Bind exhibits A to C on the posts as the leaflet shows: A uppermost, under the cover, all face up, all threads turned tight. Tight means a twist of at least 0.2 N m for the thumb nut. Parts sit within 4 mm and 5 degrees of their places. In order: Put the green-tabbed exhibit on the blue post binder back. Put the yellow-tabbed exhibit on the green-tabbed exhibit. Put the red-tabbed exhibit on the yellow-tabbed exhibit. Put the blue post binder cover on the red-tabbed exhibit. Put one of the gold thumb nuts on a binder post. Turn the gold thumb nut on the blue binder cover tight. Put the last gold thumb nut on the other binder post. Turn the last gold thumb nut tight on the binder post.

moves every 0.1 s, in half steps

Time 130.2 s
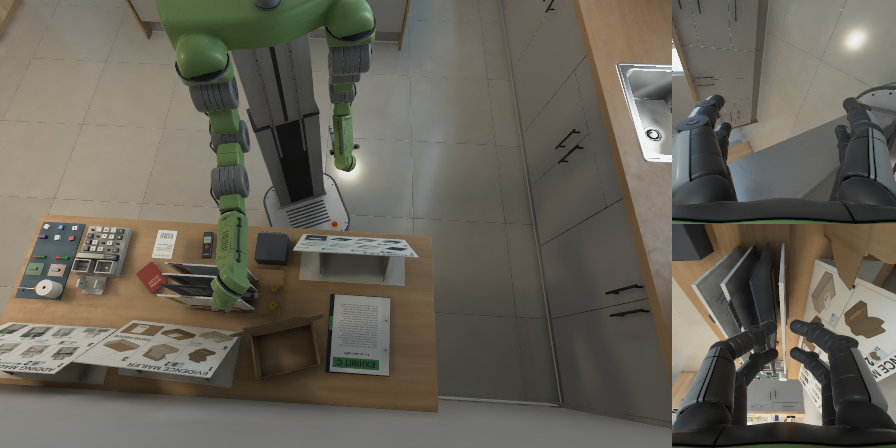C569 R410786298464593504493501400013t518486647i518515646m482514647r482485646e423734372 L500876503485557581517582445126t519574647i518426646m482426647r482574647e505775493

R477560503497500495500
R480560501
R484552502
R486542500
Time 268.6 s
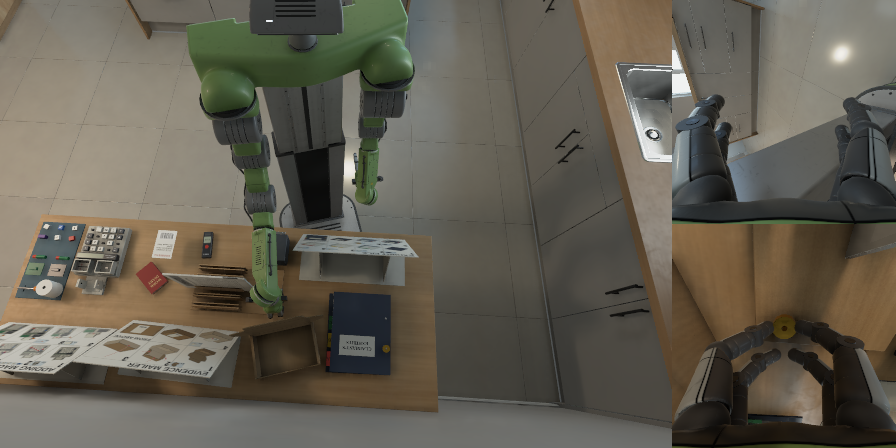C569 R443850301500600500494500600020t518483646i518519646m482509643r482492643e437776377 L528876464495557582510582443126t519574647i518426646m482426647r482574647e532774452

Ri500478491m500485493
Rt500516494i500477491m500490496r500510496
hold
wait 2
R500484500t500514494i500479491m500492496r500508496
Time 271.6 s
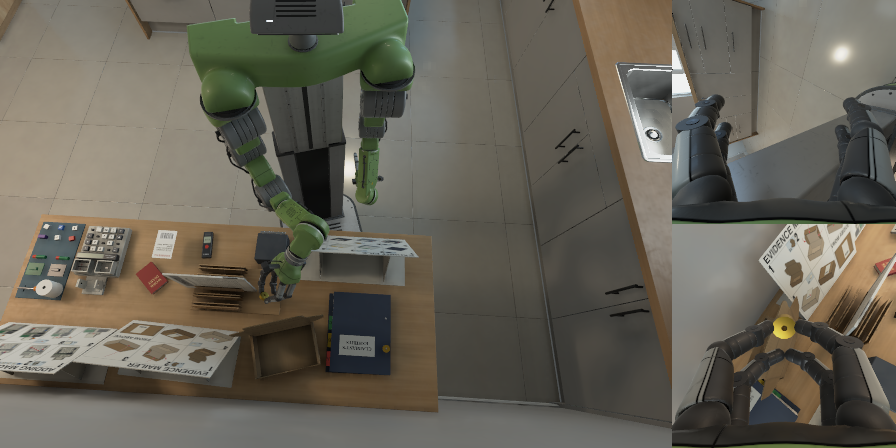C569 R452764296449570449448523583021t518482647i518519646m482509644r482492644e449766379 L529876465495557582510582444126t519574647i518426646m482426647r482574647e533774452

Ri500494498m500504501r500496501 B496517501
Rt500507498i500491497m500499500r500501500 B495522501
Rt500510497i500486496m500494498r500507498 B493527501
Rt500515494i500479492m500487494r500513494 B492531501
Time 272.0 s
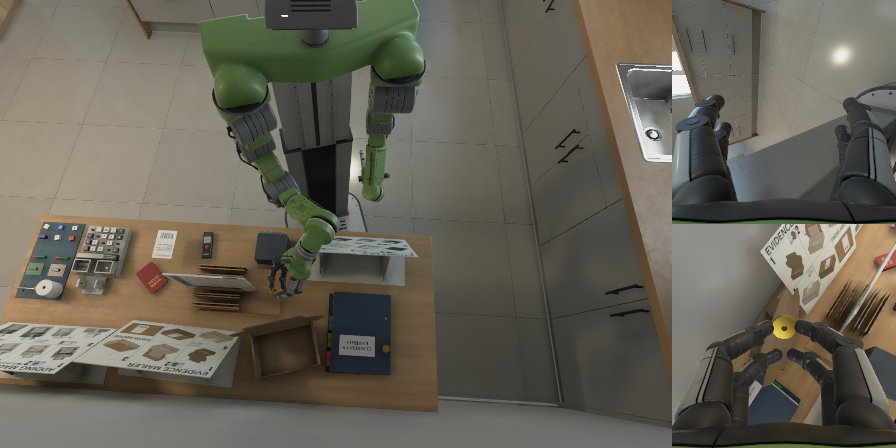C569 R459764299449570449448523582021t518482647i518519646m482511644r482490644e457766383 L536876468495557582510582444126t519574647i518426646m482426647r482574647e541774456

Rt500514495i500480493m500490496r500510496 B491535501
Rt500511496i500484494m500496498r500504498 B490539501
Rt500509497i500487495m500499500r500501500 B489543501
Rt500507498i500489497m500502501r500498501 B488548501
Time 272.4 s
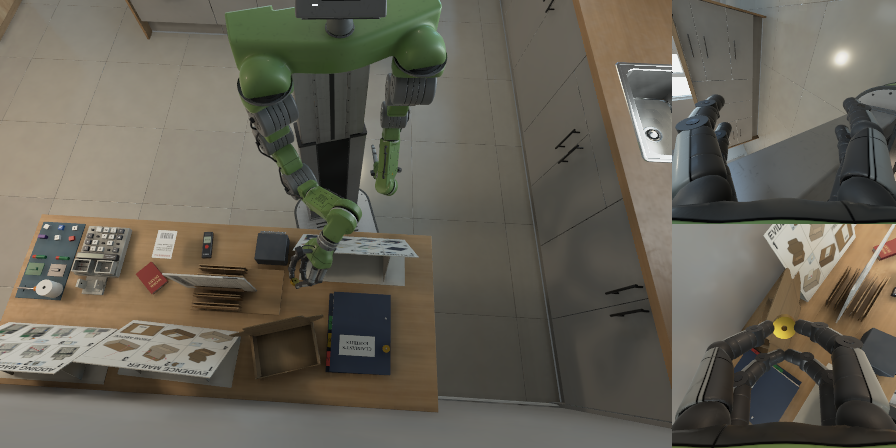C569 R475764307450570449448523582020t518483647i518519647m482507643r482494643e472766390 L552876476495557582510582444126t519574647i518426646m482426647r482574647e555774464

Rt500506498i500491497m500503501r500497501 B487551501
Rt500505498i500493497m500504501r500496501 B486554502
Rt500504498i500494498m500504501r500496501 B486557502
Rm500503501 B485560502
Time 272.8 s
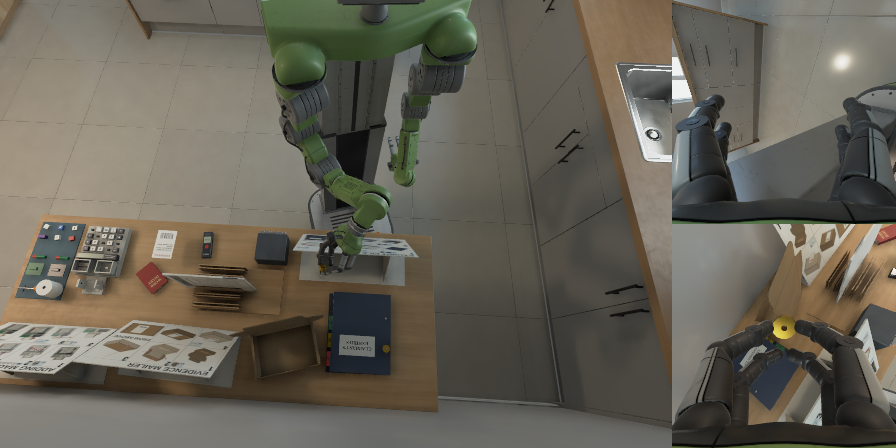C569 R497764318450569449448523582021t518482647i518519646m482511644r482490644e493766401 L572876487494557582511582444126t519574647i518426646m482426647r482574647e576774475

Rt500507498i500490497m500498500r500501500 B484562502
Rt500511496i500485495m500492497r500507497 B483564502
Rt500515494i500479492m500487494r500513494 B483566502
Rt500513495i500481493m500491496r500510496 B483568502
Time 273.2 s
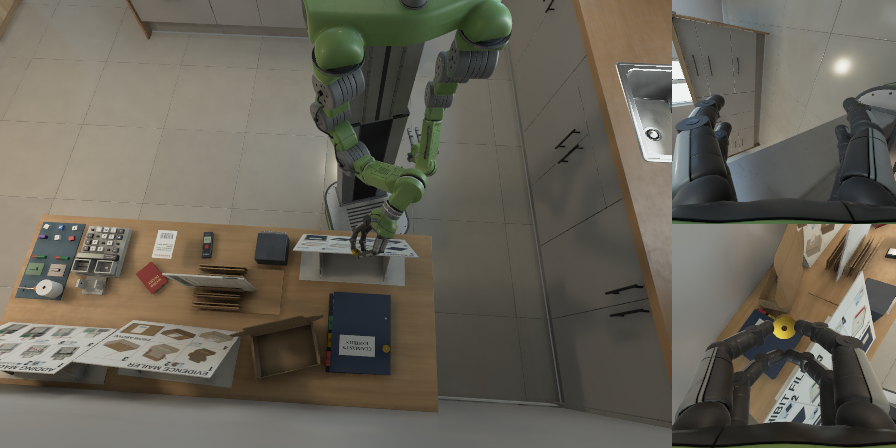C569 R519764329450569448447523582020t518483647i518519646m482507643r482493643e518766413 L593876498494557582511582444126t519574647i518426646m482426647r482574647e600774488

Rt500511496i500483494m500496498r500505498 B483568502
Rt500510496i500485494m500498499r500502499 B483569502
Rt500509497i500486495m500499500r500501499 B483569502
Ri500487496m500499500r500501500 B482569502
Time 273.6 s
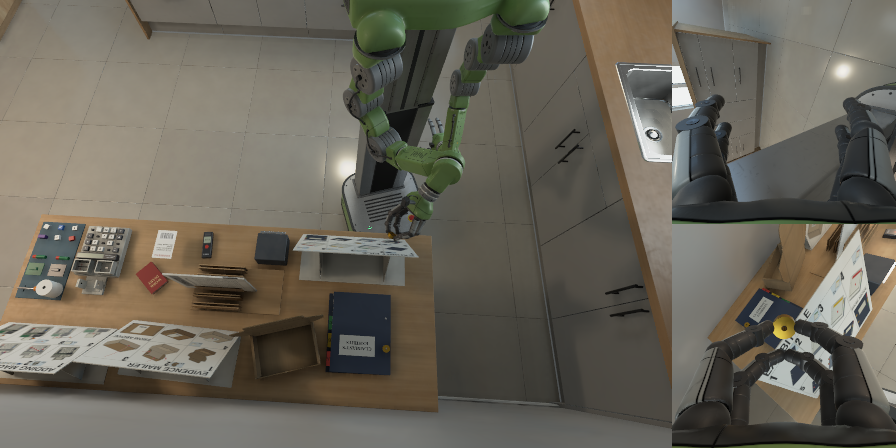C569 R550764344450569448447523581020t518483647i518519646m482507643r482494643e544766427 L623876514493557582511582444126t519574647i518426646m482426647r482574647e627774502

Rt500508497r500501500 B482568502
Ri500488496m500499500r500501500 B483568502
Ri500489496m500500501r500500499 B483567502
Rt500507497m500501500r500499500 B483565502
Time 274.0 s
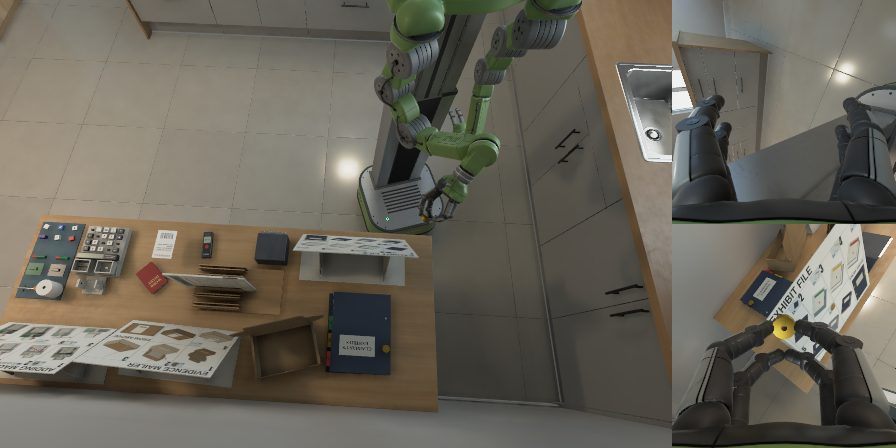C569 R577764358451569448446523581020t518482647i518519646m482508644r482493643e571766440 L649876528493557582511582444126t519574647i518426646m482426647r482574647e653774516

Rt500507498i500490497m500501500 B484563502
B485561502
Rt500509497i500487495m500498499r500502499 B485558502
B486555501
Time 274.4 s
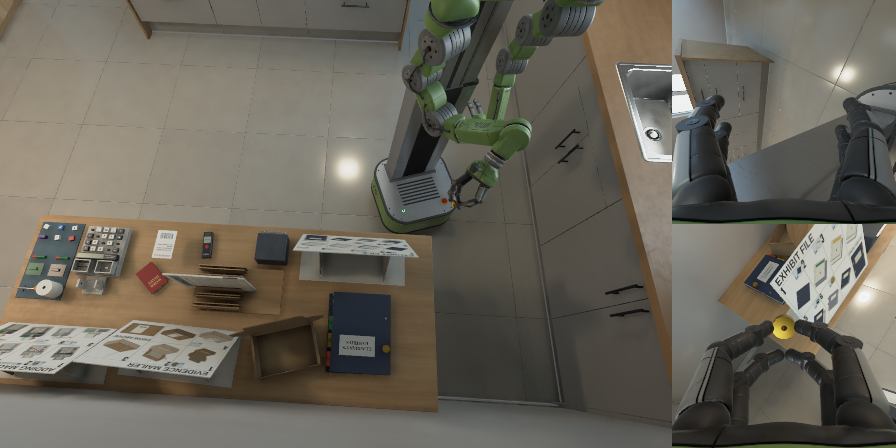C569 R601764371451569447446523581021t518482647i518519646m482508643r482493643e594766453 L672876541492557582512582444126t519574647i518426646m482426647r482574647e676774529

Ri500488496r500501500 B487552501
Rt500508497m500499500 B488549501
Ri500489496 B488545502
Rm500501500 B489541502
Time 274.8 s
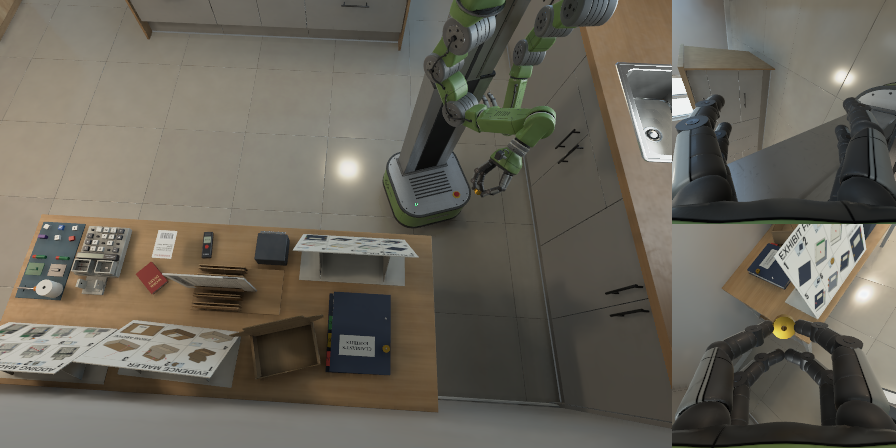C569 R618764380451569447445523581020t518482647i518519646m482508643r482493643e613766463 L689876551492557582512582444126t519574647i518426646m482426647r482574647e695774539

Rt500507498i500490497m500501500r500499500 B491537501
B492533501
Ri500491497 B493528501
B494523501
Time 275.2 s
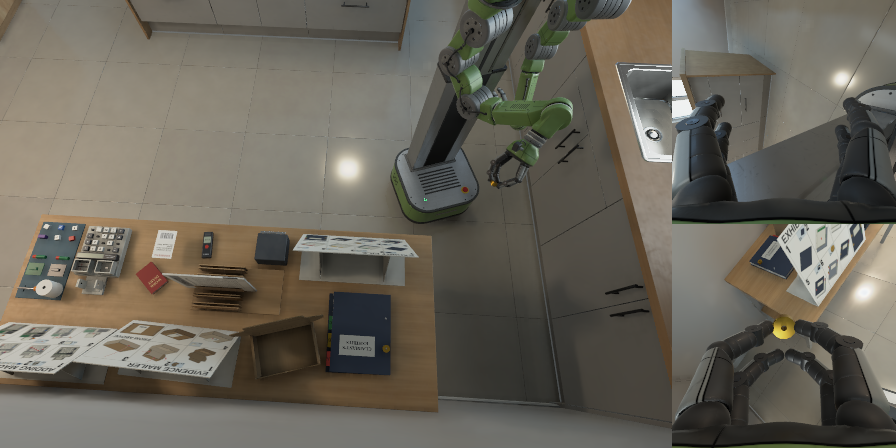C569 R634764388451569447445523580021t518482647i518519646m482508643r482492643e626766470 L704877559492557582512582444126t519574647i518426646m482426647r482574647e707774546

B495519500
B496514500
Rm500501501r500499501 B498509500
hold
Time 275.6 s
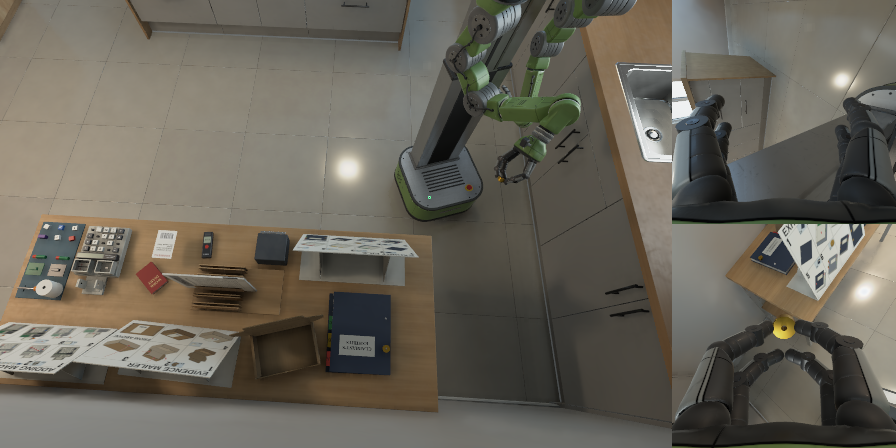C569 R639764391451569447445523580021t518482647i518519646m482509644r482492643e632766473 L709877562492557582512582444126t519574647i518426646m482426647r482574647e713774550

B502501499
Rt500506498 B506501497
Ri500492497m500501500r500499500 B510502494
Rt500505498i500493498m500502500 B515504492
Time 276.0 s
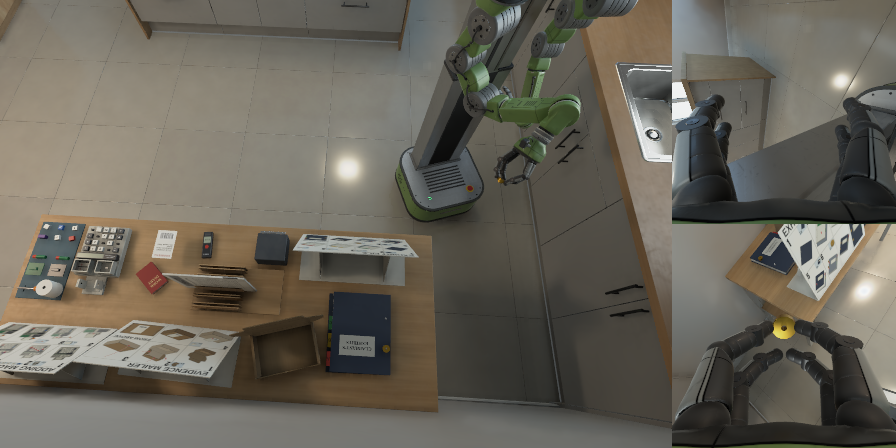C569 R638764389451569447446523581021t518482647i518519646m482510644r482491644e633766471 L710876560493557582512582444126t519574647i518426646m482426647r482574647e714774547

Rr500498500 B520505490
Rt500506498i500492497m500501500r500499500 B525506487
Rt500508497i500488496m500496499r500503499 B528506484
Rt500511496i500484494m500493497r500507497 B532507482
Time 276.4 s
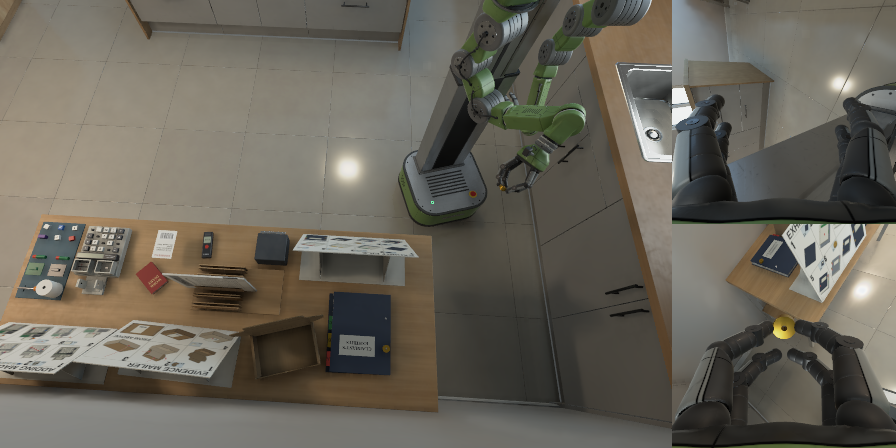C569 R639764381449569449449523583021t518482647i518519646m482511644r482490644e636766464 L717876549495557582510582443126t519574647i518426646m482426647r482574647e720774536

Rm500492497r500508497 B537509480
Rm500496498r500505498 B541510478
Rt500509497i500486496m500498500r500502500 B544510476
Ri500487496m500499500r500501500 B548510475
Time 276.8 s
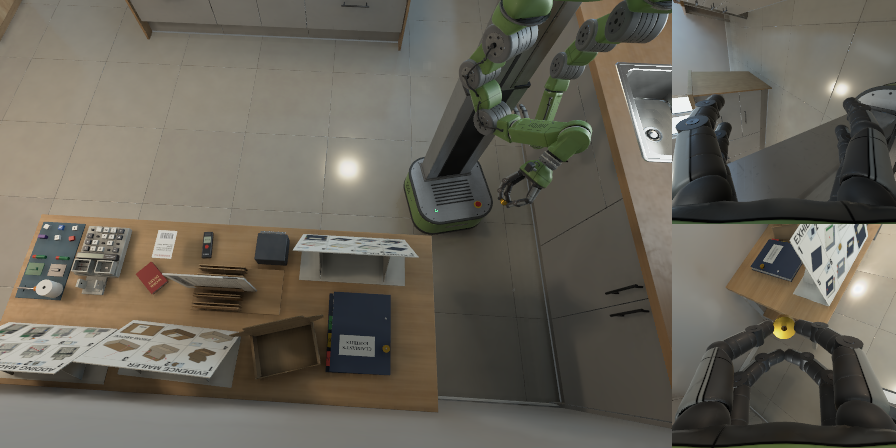C569 R638764368446569452454523586020t518483647i518519646m482507643r482494643e640766450 L726876531501557582506582443126t519574647i518426646m482426647r482574647e728774518

Rt500508497i500489496m500501500r500500501 B551511473
Rt500507498i500490497m500501501r500499501 B554512471
Rt500506498i500491497m500503501r500497501 B557513469
Rt500505498i500492497 B560513468
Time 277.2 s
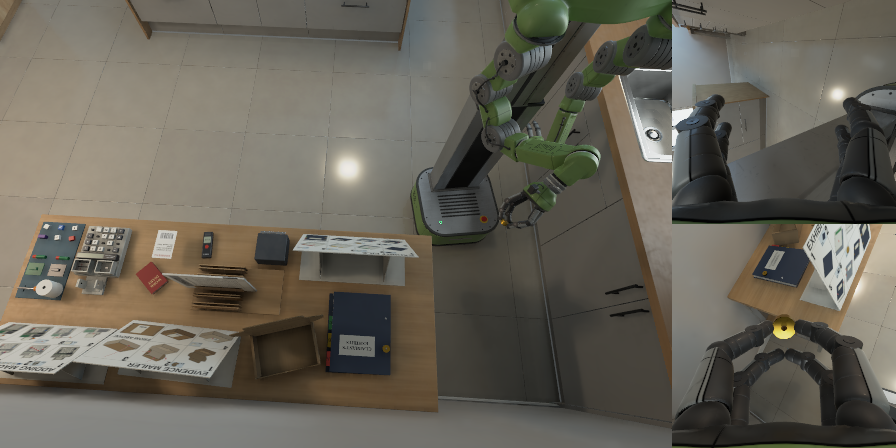C569 R635764352443569456460523589021t518482647i518519647m482508644r482493644e644766432 L735876508507557582502582443126t519574647i518426646m482426647r482574647e738774491

Rt500505499i500494498m500503501r500496501 B562513466
Rm500503501 B564514465
Rt500507498i500491498m500499500r500501500 B565514465
Ri500491497m500499499r500501499 B567514464
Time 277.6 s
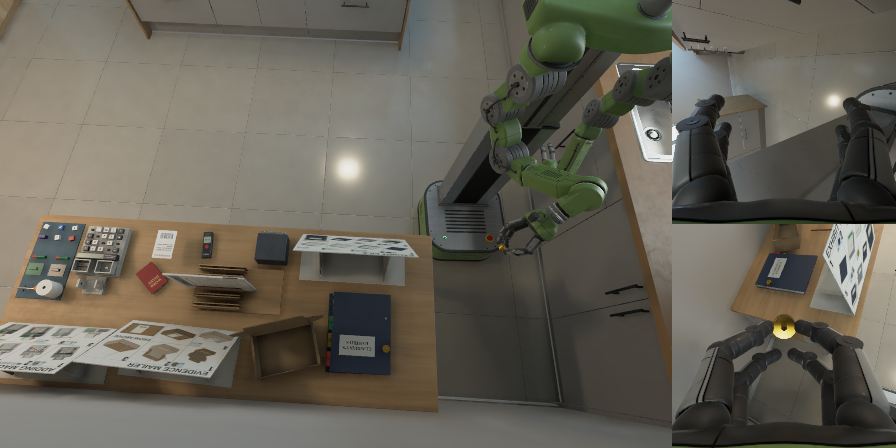C569 R630764328438569463471523593021t518482647i518519647m482511645r482489645e647766409 L746876472516557581495582443126t519574647i518426646m482426647r482574647e746774459

Rt500505498i500492498m500500499r500500499 B568515463
Rt500504499i500494498m500502501r500498501 B569515463
Rm500503501r500497501 B569515463
Rt500506498i500491497m500499500r500501500 B569515463
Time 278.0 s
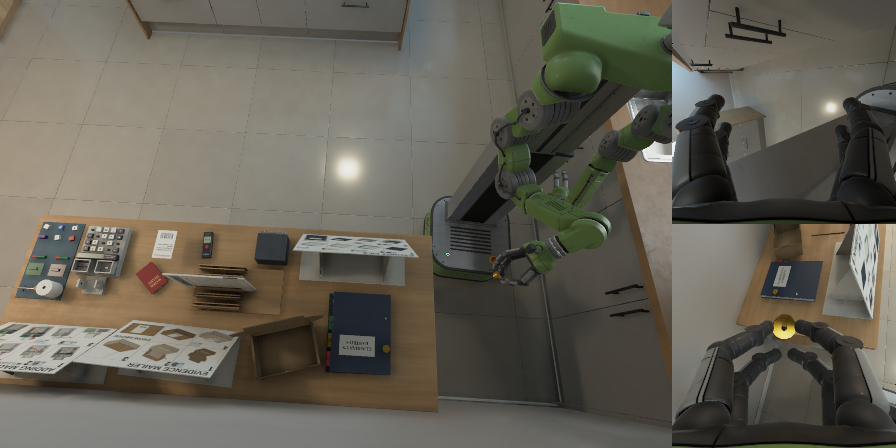C569 R622764306434569470481523595021t518482647i518519647m482512645r482489645e647766385 L753876437524557578489582444126t519574647i518426646m482426647r482574647e752774424

Rt500506498m500499500r500501500 B569515463
Rt500505498i500493498 B569514463
Rm500501500r500499500 B568514463
Rt500504498i500494498m500502500 B566514464
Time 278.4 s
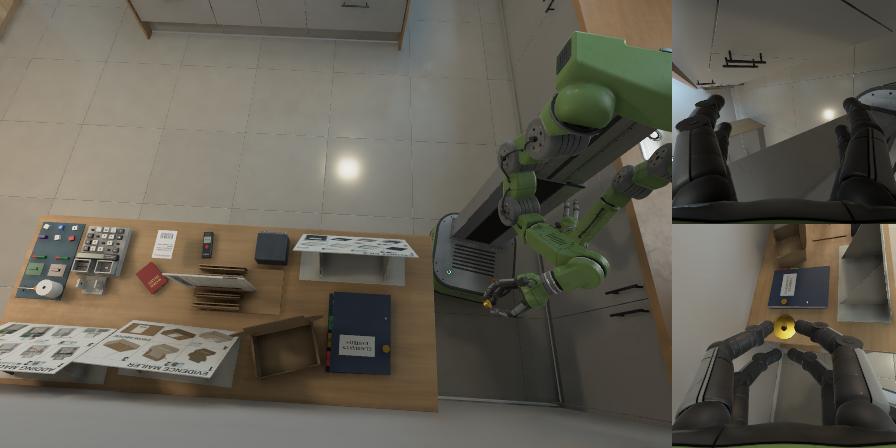C569 R611764285432569478491523597021t518482647i518519647m482511645r482489645e645766361 L756876401533557575483582445126t519574647i518426646m482426647r482574647e753774388

Rr500498500 B565514465
Rt500506498i500492498m500499500r500501500 B563514466
Rt500509497i500487496m500494498r500506498 B562513467
Rt500513495i500482493m500488495r500511495 B559513468
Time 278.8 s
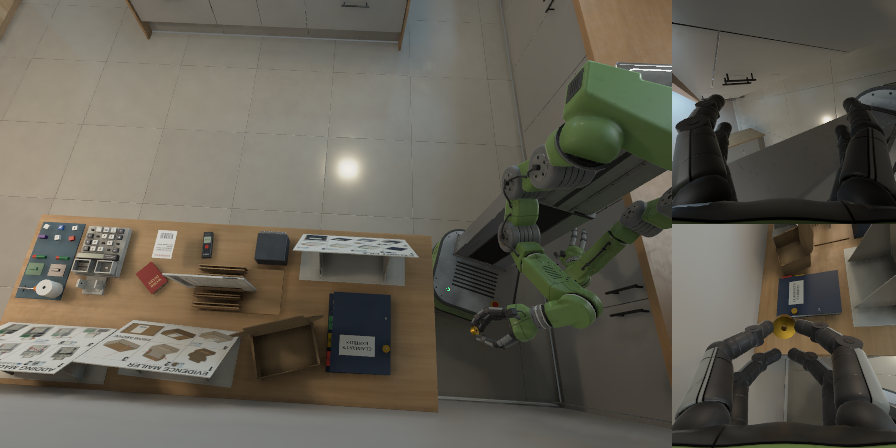C569 R599764267430569485501523597021t518482647i518519647m482511644r482490644e641766338 L755876367540557572478582447126t519574647i518426646m482426647r482574647e751774355

Rm500491496r500509496 B556512469
Rt500510497i500485495m500497499r500503499 B553512471
Rt500509497i500487495m500499500r500501500 B551511473
Rt500508497i500488496m500501500r500500501 B547511475
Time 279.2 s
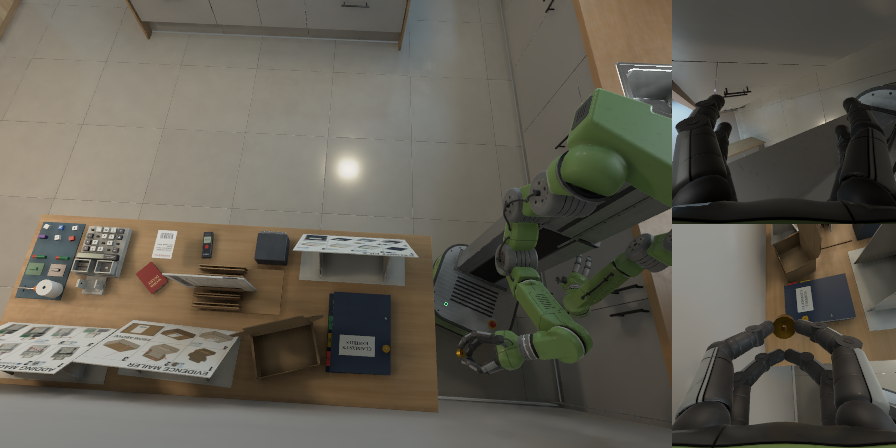C569 R588764252429569491509523597020t518482647i518518646m482507643r482493643e635766320 L751876339546557568473582449126t519574647i518426646m482426647r482574647e746774327

Rt500507498i500490497m500502501r500498501 B544510476
Rt500506498i500492497m500503501r500497501 B540509478
Rt500505499i500493498m500503502r500497501 B536508480
Rt500505498i500494498m500504501r500497501 B531507483
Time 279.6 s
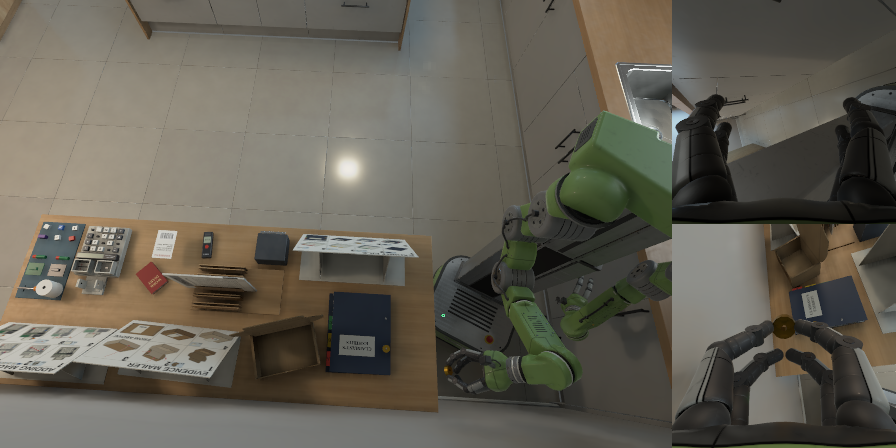C569 R579764243428569495515523596021t518482647i518519647m482509644r482491644e630766307 L748876320550557565470582451126t519574647i518426646m482426647r482574647e741774306

Rr500497501 B528507485
Rt500504499 B523506488
Rt500505498i500492498m500499500r500499500 B519505490
Rt500508497i500488496m500495498r500505498 B514503492
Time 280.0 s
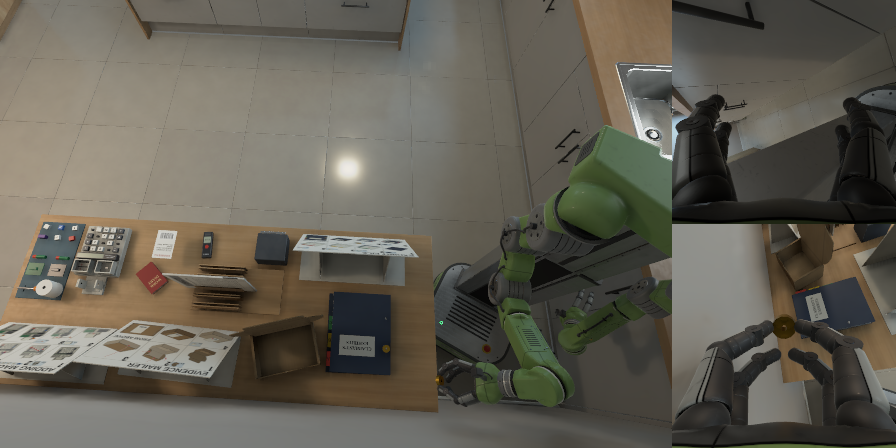C569 R572764236428569498519523595021t518482647i518519647m482512645r482488645e627766299 L744876305553557563468582452126t519574647i518426646m482426647r482574647e738774294

Rt500509497i500487496m500494498r500506498 B510502495
Rt500509497i500487495m500495498r500506498 B505501498
Rr500503499
Rt500508497i500488496m500500501r500501500
